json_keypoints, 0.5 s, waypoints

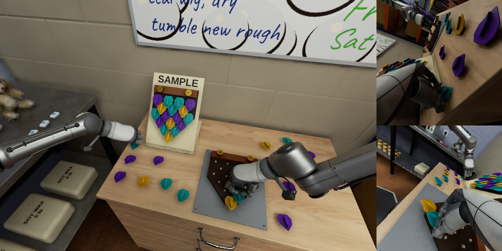R 446 -136 30, -6 -2 -100, 21 98 -3, 0, tips 18 40 121, 19 59 122, 7 49 68, -11 47 60. L 651 291 20, 49 -9 -86, 7 100 -7, 0, tips 18 -40 122, 21 -58 123, 6 -47 77, -11 -43 69. Base. Camera 134 9 637, 72 7 -69, 9 -100 0
{"right": {"points": [453.2, -133.7, 149.7, 444.1, -145.6, 30.3, 448.4, -126.1, 29.7], "thumb": [18.1, 40.1, 121.0], "index": [19.5, 59.0, 121.6], "middle": [7.0, 49.2, 67.7], "ring": [-10.8, 47.3, 59.9]}, "left": {"points": [591.9, 302.4, 123.5, 651.8, 301.2, 19.0, 650.4, 281.3, 20.4], "thumb": [17.9, -39.7, 121.6], "index": [21.1, -57.6, 122.8], "middle": [6.4, -47.3, 77.3], "ring": [-10.6, -43.4, 68.7]}, "base": [0.0, 0.0, 0.000]}

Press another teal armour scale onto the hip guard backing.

{"right": {"points": [455.3, -135.4, 142.6, 446.7, -148.0, 23.2, 451.1, -128.5, 22.5], "thumb": [21.1, 65.3, 110.3], "index": [24.4, 38.2, 108.9], "middle": [7.1, 48.9, 67.0], "ring": [-10.8, 47.3, 59.5]}, "left": {"points": [592.6, 302.5, 129.7, 652.3, 301.4, 25.2, 651.1, 281.5, 26.6], "thumb": [18.9, -50.2, 117.9], "index": [21.1, -48.7, 118.1], "middle": [6.5, -47.4, 71.6], "ring": [-10.6, -44.5, 63.0]}, "base": [-0.2, 0.0, 0.000]}
